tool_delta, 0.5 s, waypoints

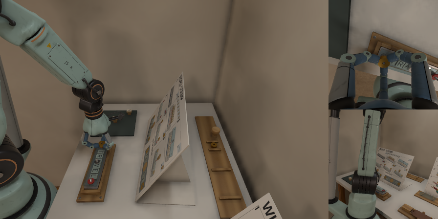R -236 572 566, 0 100 0, -11 0 -99, 18, tips 0 -17 131, 17 7 132, -12 9 131. Base. Camera 618, 1 58 82, 100 -1 0

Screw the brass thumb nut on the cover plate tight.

R501500500500499513485t501514491i473492478m517486485 B500500500
